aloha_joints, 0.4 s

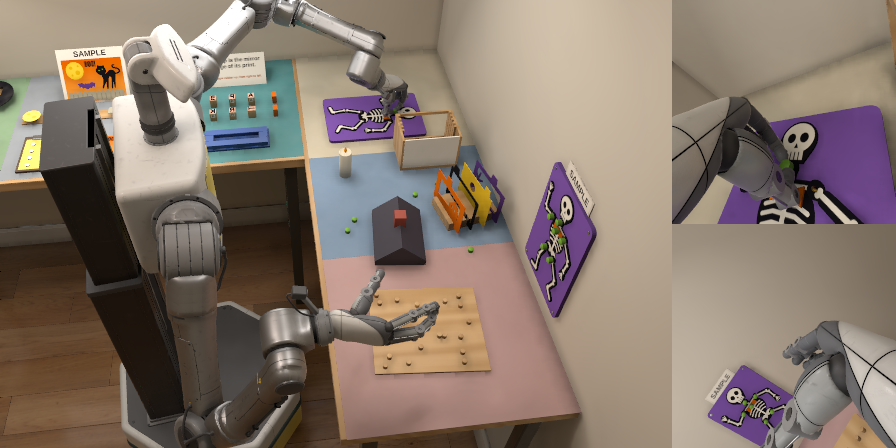R joints -9 26 54 144 -121 60 -93, 434 -403 295, 84 54 3, 54 -84 0, 104, tips 9 -10 133, 25 112 135, 7 113 135, -11 113 131. L joints 74 73 -86 88 -126 54 -104, 699 420 20, 6 3 -100, -89 -45 -7, 2, tips 17 -37 122, 19 -63 124, 7 -47 72, -11 -45 64. Torso joints 633. Base. Camera 148 -1020 1233, 16 64 -75, 97 -25 0
[1.289, 1.267, -1.503, 1.527, -2.198, 0.934, -1.814, 0.02, 0.017, -0.037, 0.122, 0.019, -0.063, 0.124, 0.007, -0.047, 0.072, -0.011, -0.045, 0.064, -0.154, 0.456, 0.944, 2.513, -2.121, 1.046, -1.618, 1.00, 0.009, -0.010, 0.133, 0.025, 0.112, 0.135, 0.007, 0.113, 0.135, -0.011, 0.113, 0.131, 0.633, 0.000, 0.000, 0.000]

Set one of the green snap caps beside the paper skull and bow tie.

[1.283, 1.263, -1.504, 1.526, -2.205, 0.931, -1.808, 0.00, 0.017, -0.041, 0.121, 0.019, -0.058, 0.122, 0.007, -0.048, 0.071, -0.011, -0.045, 0.064, -0.154, 0.456, 0.944, 2.514, -2.121, 1.046, -1.618, 1.00, 0.009, -0.010, 0.133, 0.025, 0.112, 0.135, 0.007, 0.113, 0.135, -0.011, 0.113, 0.131, 0.633, 0.000, 0.000, 0.000]
